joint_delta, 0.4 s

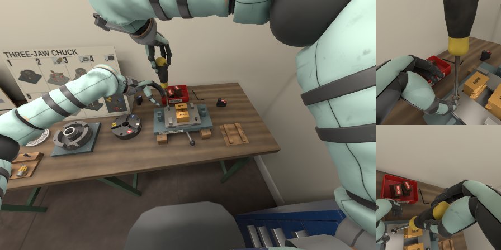R joints 131 22 -95 69 129 -114 143, 555 40 277, 0 0 -100, 80 -59 0, 24, tips 14 20 104, 20 56 105, 6 58 105. L joints 68 55 -50 99 95 -55 65, 561 64 139, -18 -59 -79, -96 29 0, 45, tips 12 -10 105, 20 -69 105, 5 -68 105. Torso joints 218. Base. Camera 156 -6 492, 59 -7 -80, -9 -100 2

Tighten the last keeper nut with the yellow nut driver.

R512484481474538478536485t512536483i497480492m499481491 L500500500502498500503501t500500500i500500500m500500500 B500500500
